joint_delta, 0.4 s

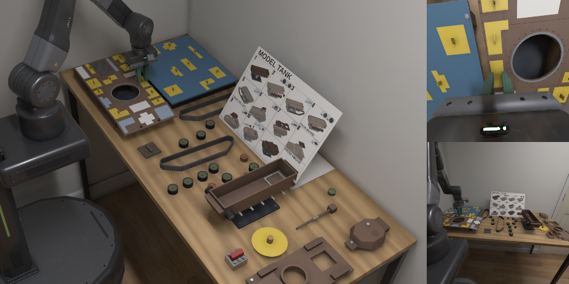R joints -18 38 104 0 38 109, 470 61 875, 0 0 -100, -100 2 0, 17. Torso joints 462. Base. Camera -302 -1422 2102, 44 58 -68, 82 -56 5

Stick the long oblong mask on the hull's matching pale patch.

R500491497500513500500 B500500500
